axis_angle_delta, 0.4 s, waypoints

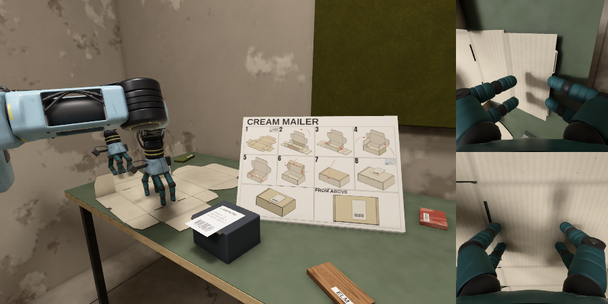R 476 -58 16, 1 1 -100, -1 100 1, 90, tips 19 -55 131, 19 51 131, -19 48 131, -19 -53 131. L 476 243 18, 0 -34 -94, -1 94 -34, 40, tips 19 28 112, 19 -28 112, -19 -28 112, -19 28 112. Base. Camera 90 -826 374, 66 71 -26, 73 -69 -4

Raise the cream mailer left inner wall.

right position: 0.0 -0.1 -1.4; rotation: 0.60 0.80 0.07 0.5; gripper: 8.7; thumb: 0.0 0.4 0.1; index: 0.0 0.1 0.0; middle: 0.0 0.4 0.0; ring: 0.0 0.3 0.1
left position: 0.1 -1.1 1.0; rotation: 0.58 0.65 -0.50 0.3; gripper: 3.6; thumb: 0.0 -0.3 -0.2; index: 0.0 -0.1 0.0; middle: 0.0 -0.1 0.0; ring: 0.0 -0.3 -0.2
base: 0.0 0.0 0.0
